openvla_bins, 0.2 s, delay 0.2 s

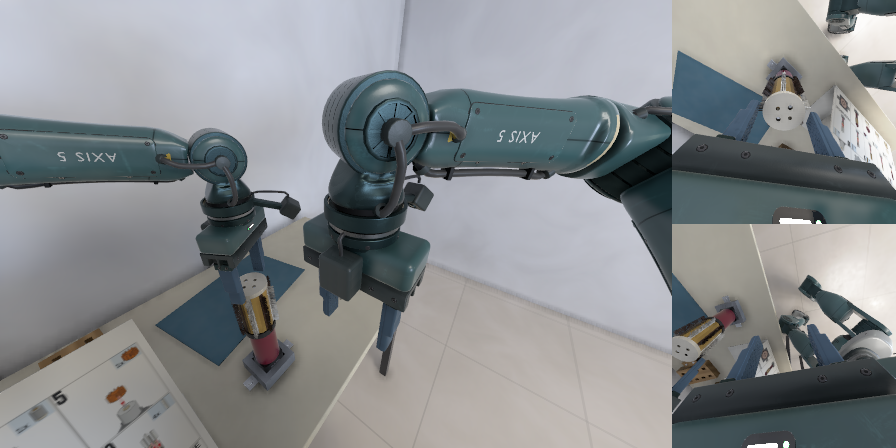R 23 111 262, -1 87 49, 80 30 -52, 64. L -150 95 386, 0 87 49, -13 49 -86, 68. Base. Head -9 29. Camera 529, 0 -87 -49

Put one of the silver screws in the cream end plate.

128 128 128 128 128 128 147 101 130 133 128 158 145 43 128 128 128 128 128
